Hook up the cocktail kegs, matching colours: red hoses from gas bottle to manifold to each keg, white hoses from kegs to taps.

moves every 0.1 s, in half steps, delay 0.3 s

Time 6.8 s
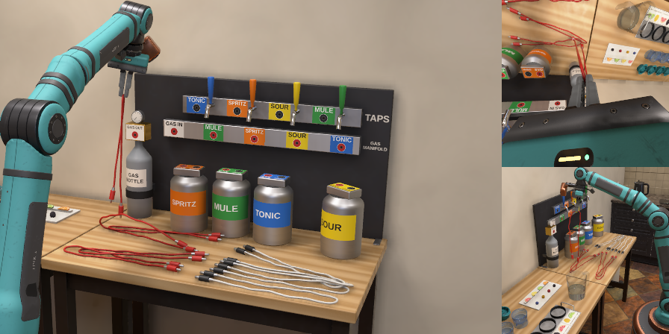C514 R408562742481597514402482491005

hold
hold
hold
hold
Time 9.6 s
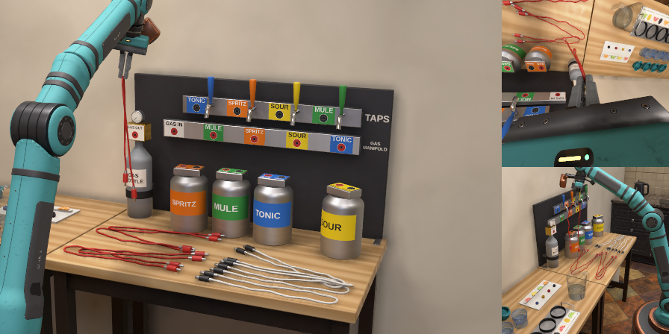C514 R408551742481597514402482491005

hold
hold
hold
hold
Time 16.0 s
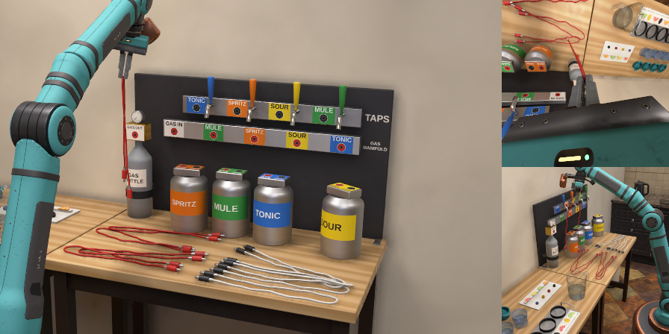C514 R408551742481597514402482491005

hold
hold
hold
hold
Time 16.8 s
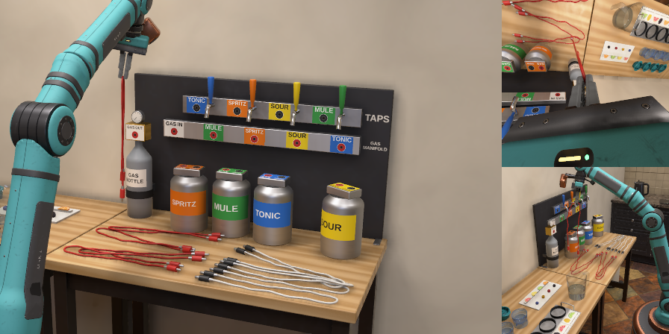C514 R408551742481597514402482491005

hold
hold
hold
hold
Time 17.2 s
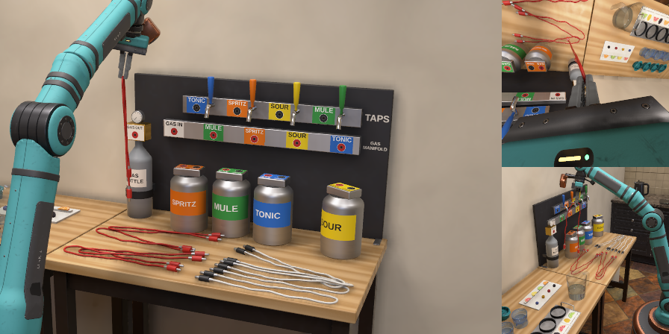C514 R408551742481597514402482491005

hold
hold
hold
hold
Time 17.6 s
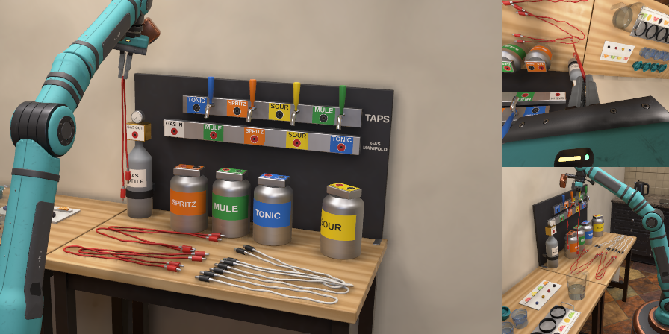C514 R408551742481597514402482491005

hold
hold
hold
hold
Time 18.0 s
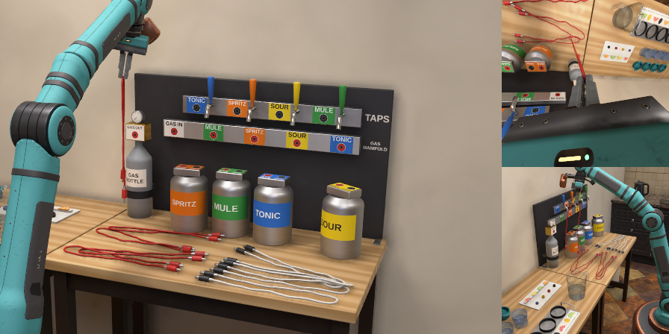C514 R408551742481597514402482491005

R520494489500504500500
R543490480500512500500
R573486470502518502500
R590484462504522501500
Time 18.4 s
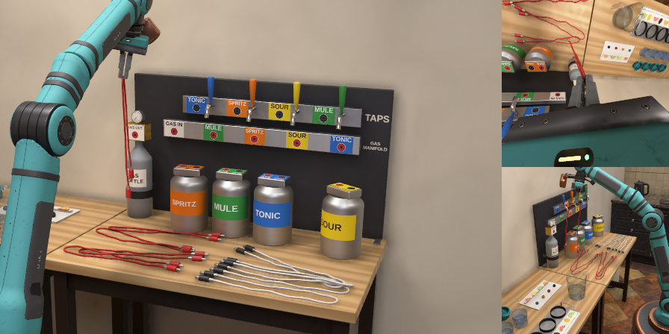C514 R408551742481597514402482491005

R605484458504526501500
R614482453504530501500
R617482454502530500500
R620482452502530500500
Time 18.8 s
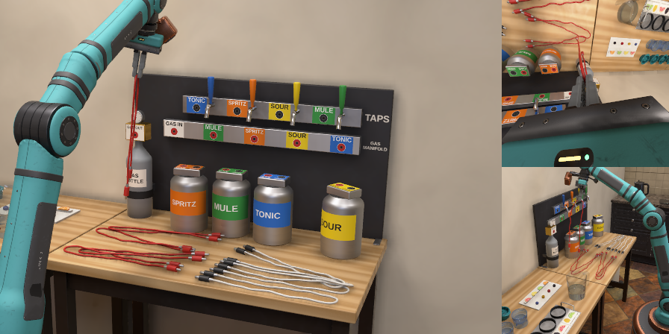C514 R422549736482597518402481502005

R618484452502530500500
R618484450504530501500
R616484450504530499500
R616484450504530499500
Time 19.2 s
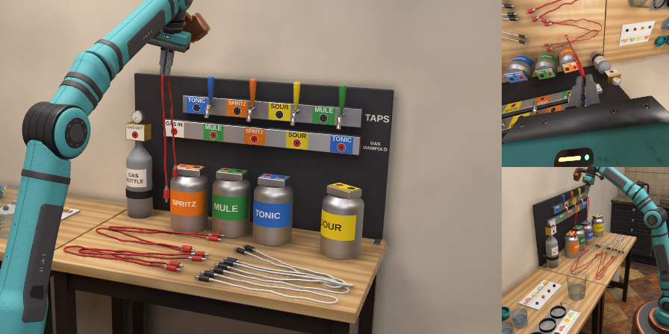C514 R443546728484596523404480520005

R616486450504530501500
R618488450504530501500
R620490448504530501500
R618490448504532501500
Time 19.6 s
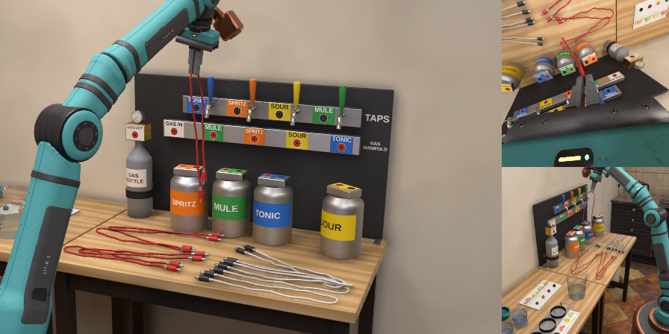C514 R465544719489595528410479538005

R618492448504532501500
R616496448504532503500
R617498446504532503500
R617502446504532503500
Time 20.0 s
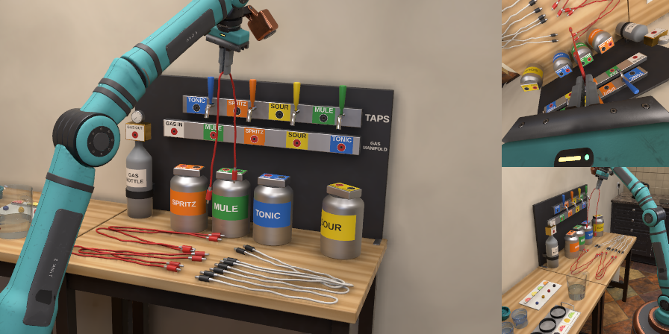C514 R487542710493594532419476554005

R617508446503534505500
R614516447501534506500
R610530447499534510500
R600548451496534512500
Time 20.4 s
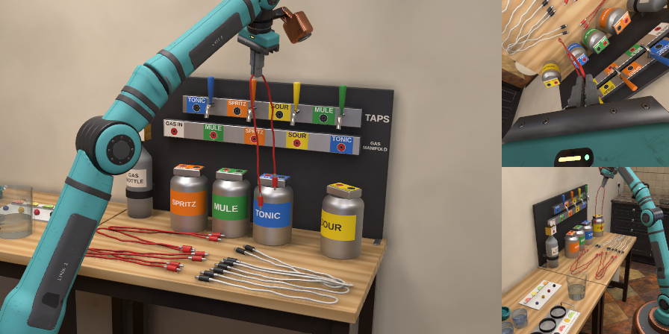C514 R506542702498594535430473567005

R572576464492532517500
R537598479489526521500
R497610495487518518500
R466614509490512513500
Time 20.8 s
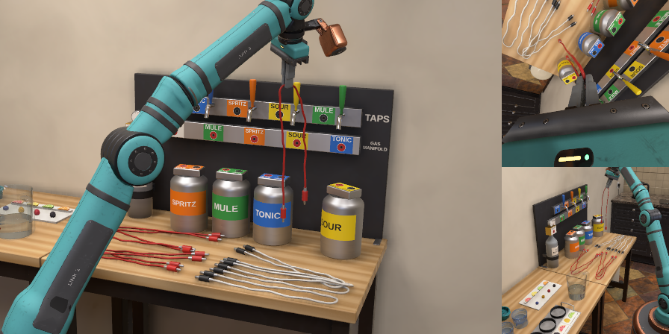C514 R528549692499594535450469581005

R441610516493506507500
R433606519497502504500
R429602520
R426600522
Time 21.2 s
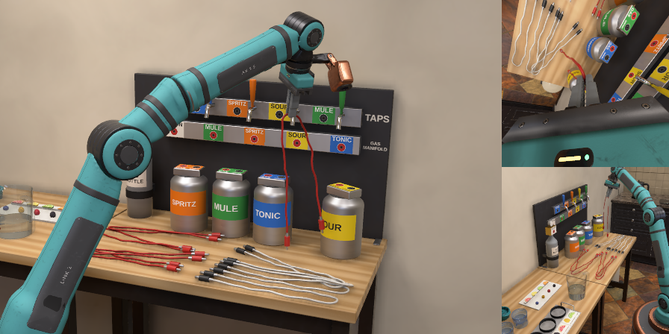C514 R528570692492595529464470588005

R422596523
R420594525500500498500
R418592525499500496500
R418592525499500494500
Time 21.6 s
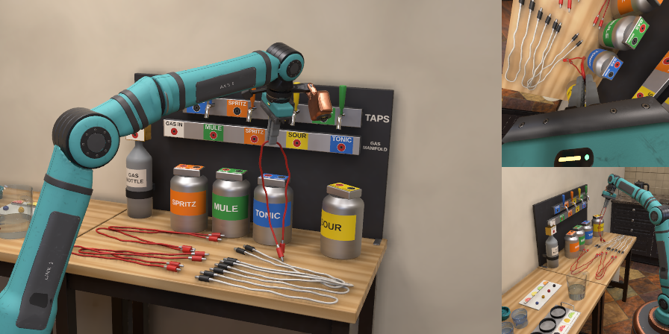C514 R515589696491596528464470589005

R416592525497500494500
R418592523497500492500
R422596523497500490500
R426598522498500488500
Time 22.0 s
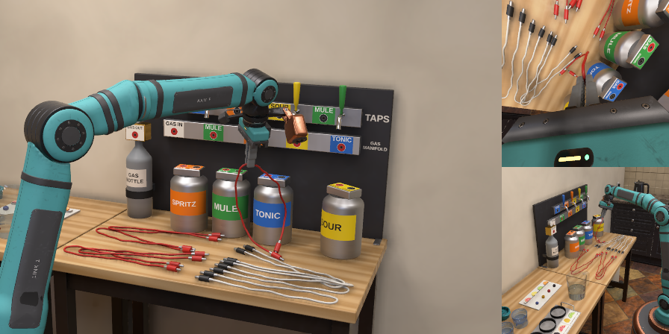C514 R501607701493596527463472589005

R433602519496500485500
R439606518494500483500
R445610517493500481500
R449612515493500479500
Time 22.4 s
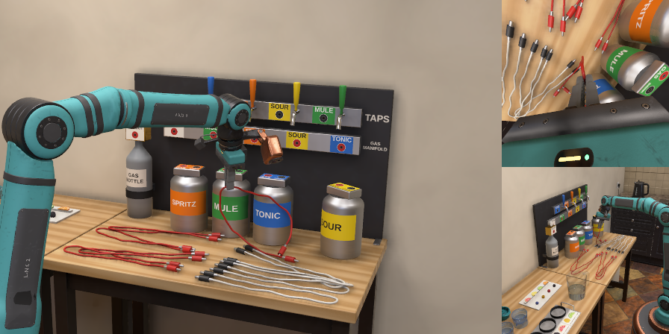C514 R489623705499597526462476589005

R456614512491500477500
R460610509492500473500
R469600508492500473500
R475588507493500475500
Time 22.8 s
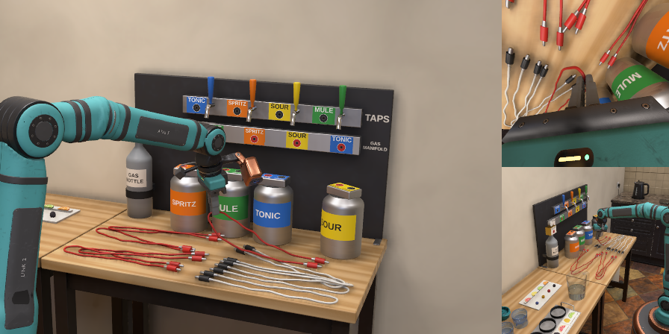C514 R478646709512597521460486590005

R483570504495500481500
R488552502496500487500
R494528499
hold
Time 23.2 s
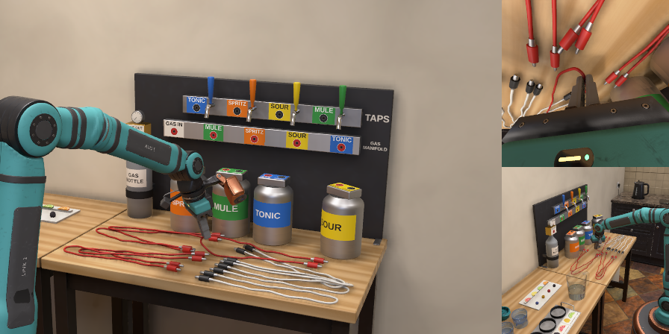C514 R473664711527595516458497591005

R498500498
hold
hold
hold
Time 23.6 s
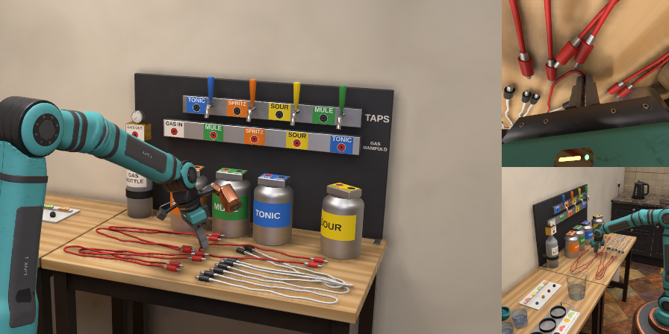C514 R472670711531594514458500591005

R498496498500500500525
hold
hold
hold
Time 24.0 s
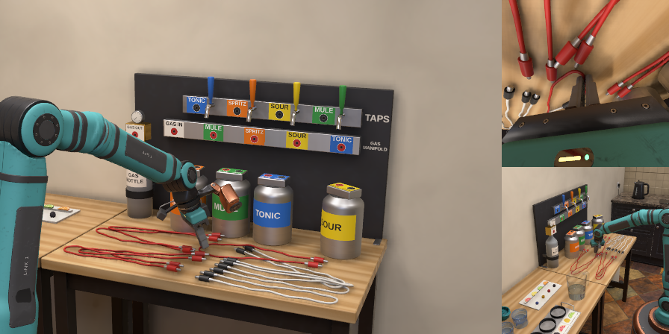C514 R472670711531594514458500591005

hold
R498496500
R498494500
R496482497
R493464495
R489444494
R487430494
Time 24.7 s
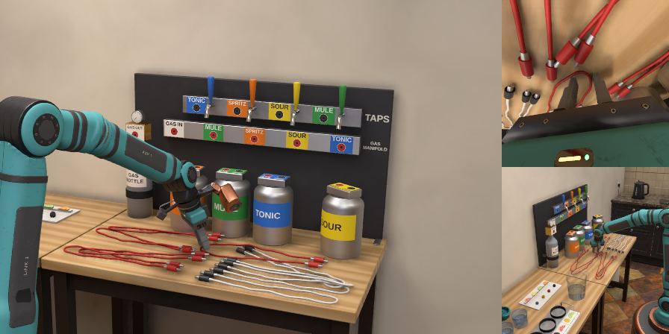C514 R472669711531594514458500591030

R487424494
R487424492
R491444493
R495470495
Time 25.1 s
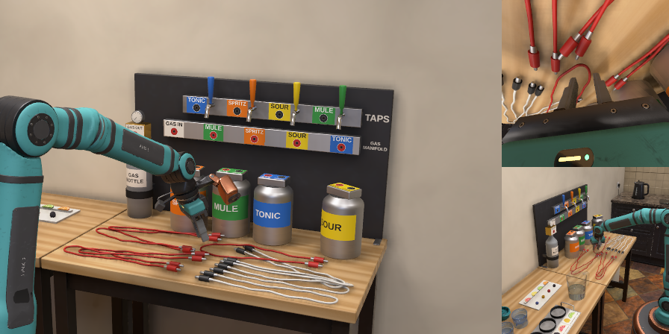C514 R470663711531594514458500591030

hold
hold
R490492511501506494510
R482488526504512486500
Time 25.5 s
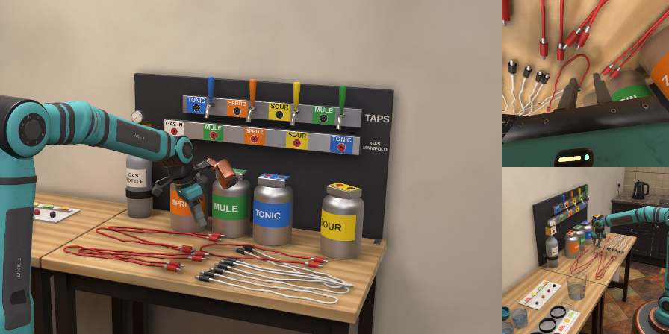C514 R469651710531594514458500591030

R472484541505520478500
R469484548508524475500
R470490554508526471500
R474500557510528471500
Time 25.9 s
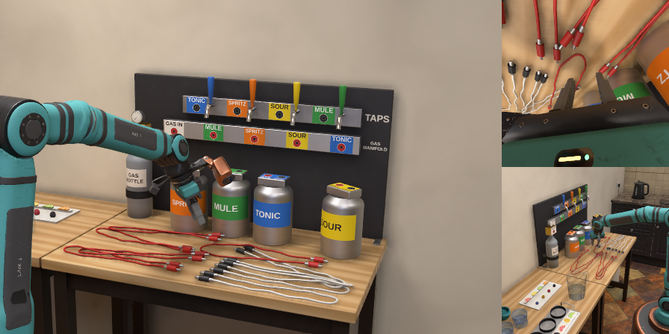C514 R467650713536592514462501593040

R491522551510524475500
R508542542509518479500
R525554526
R527550512
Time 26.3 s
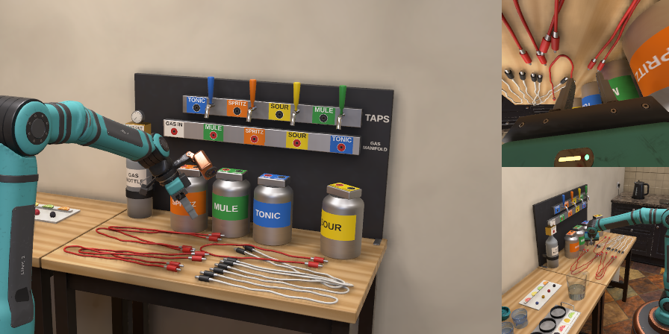C514 R462649723554584510479501598040

R518530501
R508512499500500500500
hold
hold
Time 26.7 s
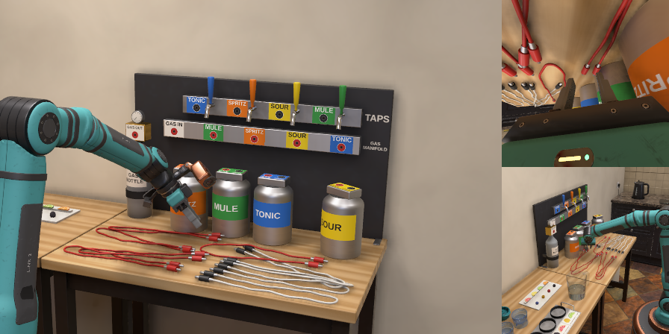C514 R466659727560580509484500599040

R498496498
hold
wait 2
R498496498
hold
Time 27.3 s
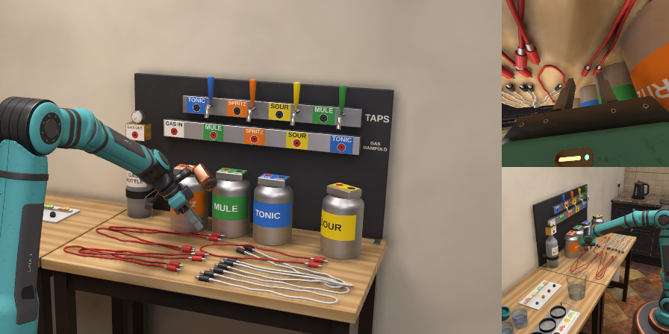C514 R467660727560580509484500599040

hold
R506512503500502502500
R513526506499504504500
R523538507499504504500
R528538504
R522534501
R512528502
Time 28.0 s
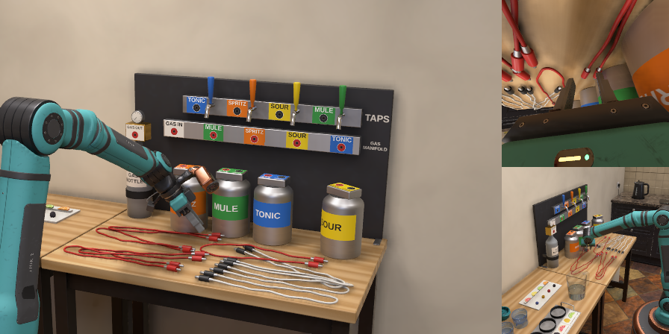C514 R468663728559580508486500599040

R502516512
R499506522
R497500520
R497498508
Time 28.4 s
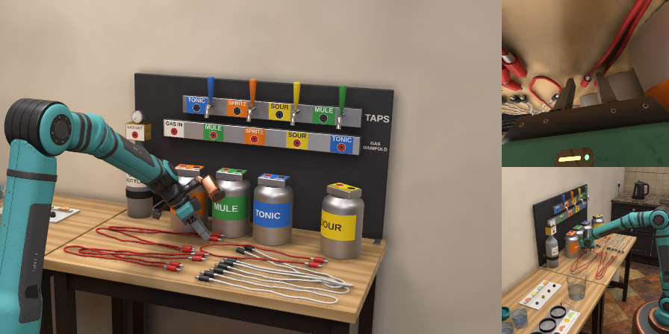C514 R472669729558581508486500599040

R506496487
R514496474
R519496476
R520496489
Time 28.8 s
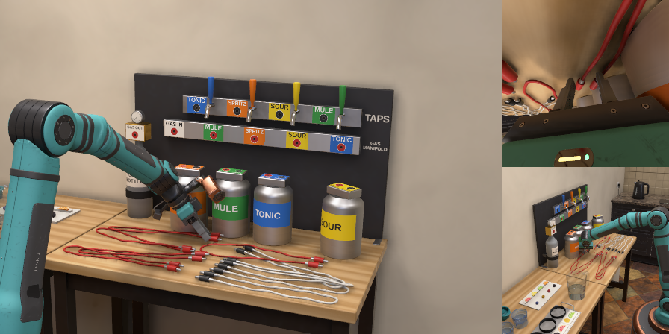C514 R472670732558581508486500599040

R518496499
R518498501
R512500500
hold
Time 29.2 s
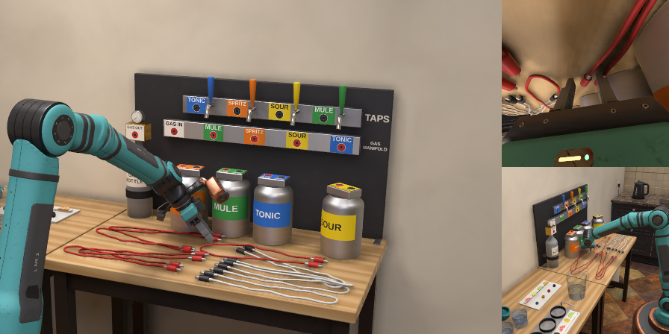C514 R476669729558581508486500599040

hold
hold
hold
R498500498
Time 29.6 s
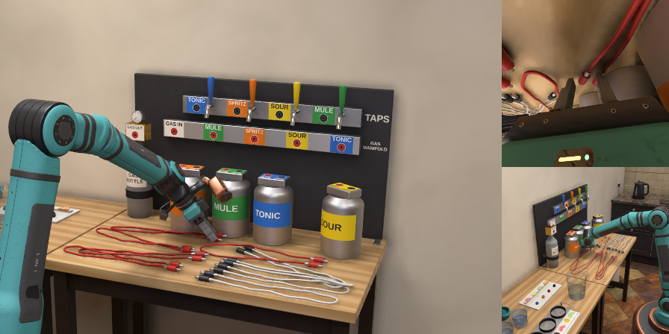C514 R477669729558581509486500599040

R490484497
R478466495
R467444493
R463438493
R473454494
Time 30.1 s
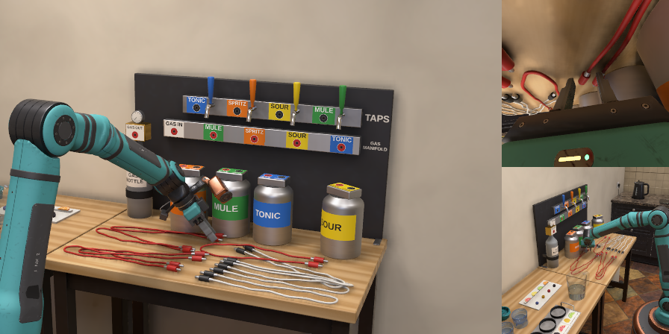C514 R477669729558581508486500599040

R486476496
hold
hold
R502502498501504494500
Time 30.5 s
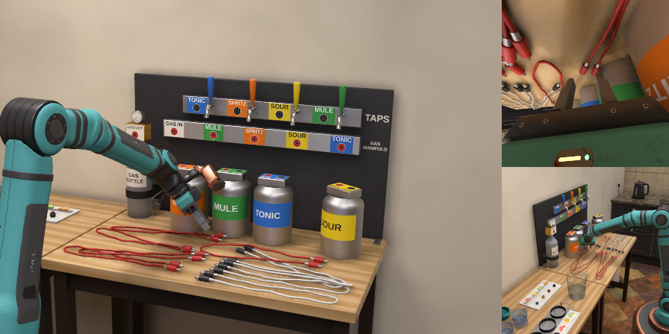C514 R472660728558581508486500599040

R505504497502508488500
R506508497502510482500
R506508497502510482500
R506508497502510482500
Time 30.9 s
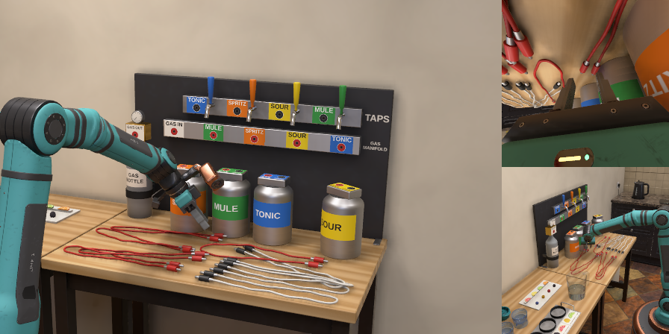C514 R472659728560580507488500599040

R506510497501510482500
R504516501
R500524502501504494500
R498528502
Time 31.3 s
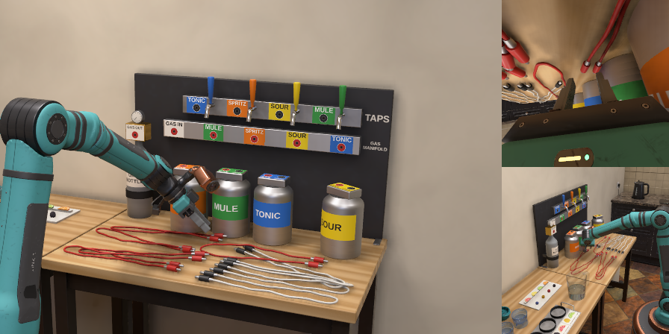C514 R473661728567574505493500600040

R498524500
R498518500
R498514498
R499508494
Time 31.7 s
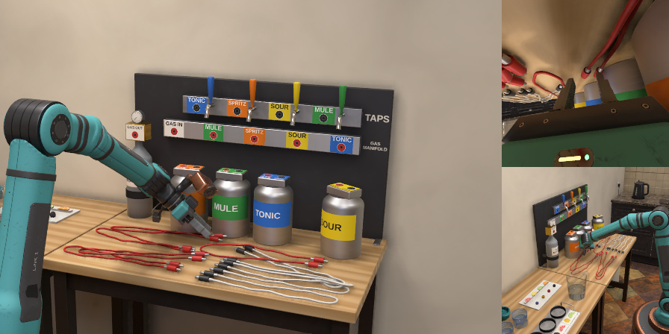C514 R474665728572570503497500600040

R499504490
R498500484
R499498480
R499498480
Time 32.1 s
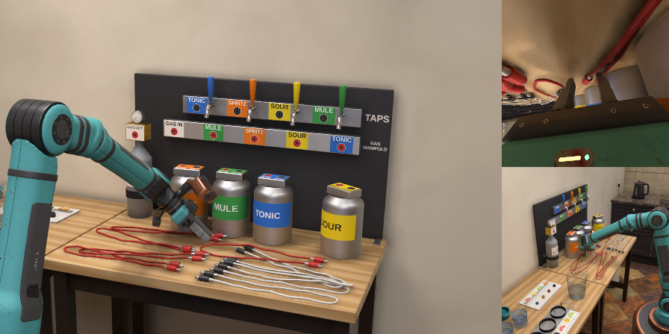C514 R474669728572570503497500600040

R501496482
R500498488
R499496494
R497498504
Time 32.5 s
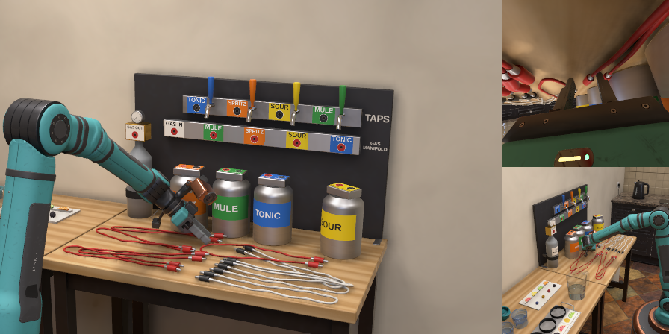C514 R474669725572570503497500600040

R499496510
R499498510
hold
hold
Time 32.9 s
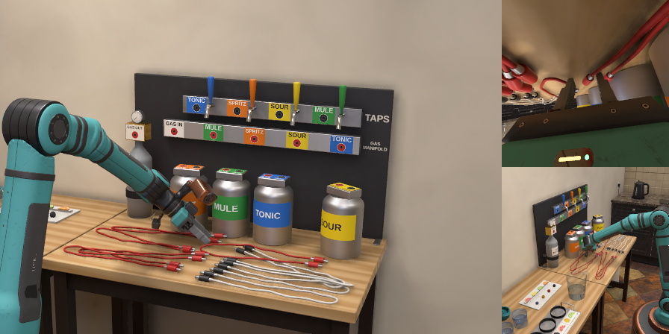C514 R474669724571570503497500600040

hold
R506496497500506500500
R515498496500512500500
R523498497500518500500
R523498497500518500500
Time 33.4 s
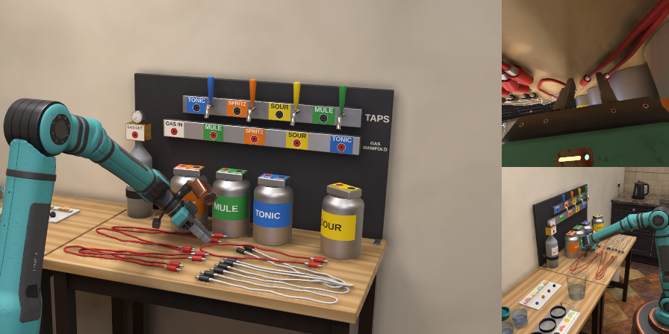C514 R474669725571570503497500600040

R515498496
R506498497500506498500
hold
hold
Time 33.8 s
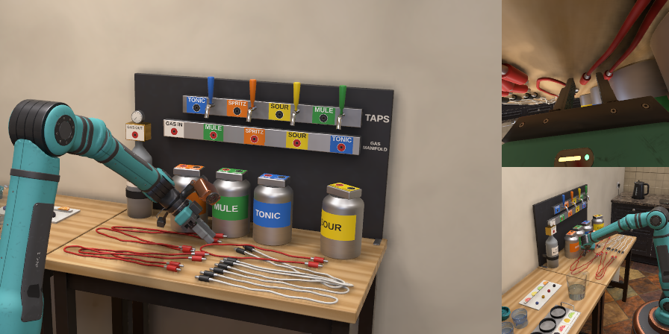C514 R477669725571570496506500600040

R498496498500500500500
R498496498500500500460
hold
hold
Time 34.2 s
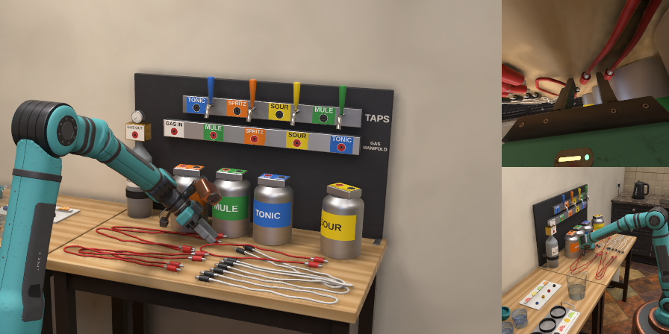C514 R478669725572569494508500600040

hold
hold
hold
hold
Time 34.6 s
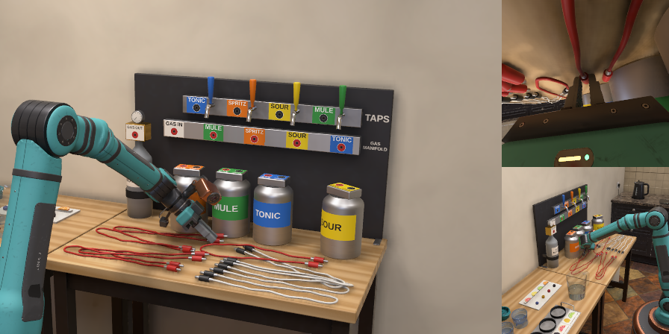C514 R478669725572570494508500600015

hold
R498498500
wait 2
R494480485
R491460466
R491440436498496500500
R496438415494492499500
R502442397490488499500
R506446388488486498500
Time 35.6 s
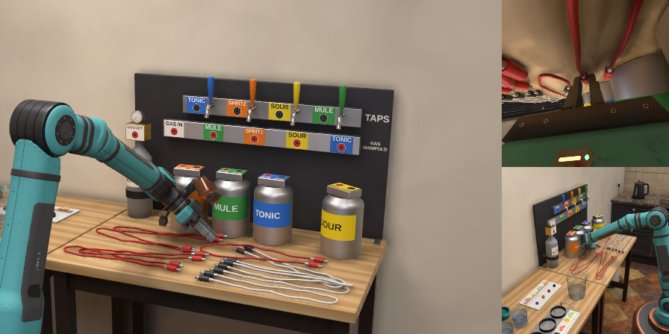C514 R478667723572570494508500600015

R506448382486482496500
R504448383486478496500
R495444388485472494500
R483440403483468494500
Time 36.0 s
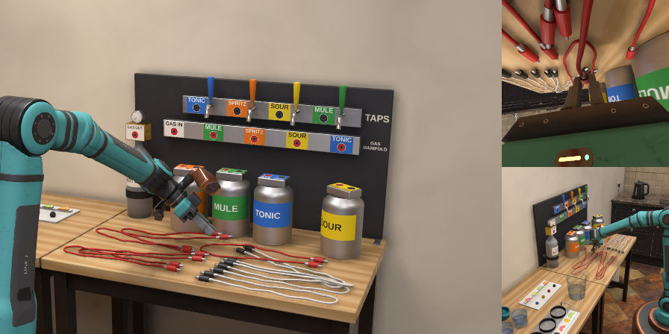C514 R478657706572569496502505600015

R462436438483464494500
R442434482483462494500
R424434524485462492500
R414436551485460492500
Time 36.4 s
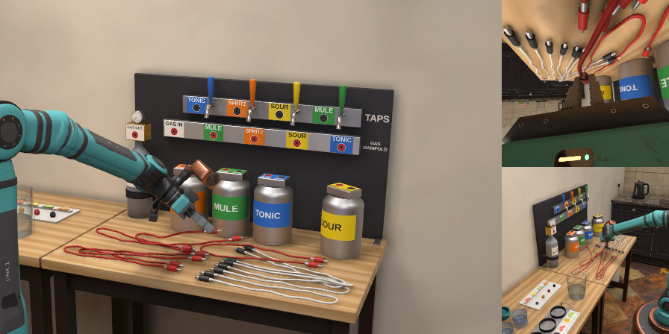C514 R477647686575566501485514598015

R410440566489462494500
R409442576488462496500
R410444582490464497500
R410448584491466495500
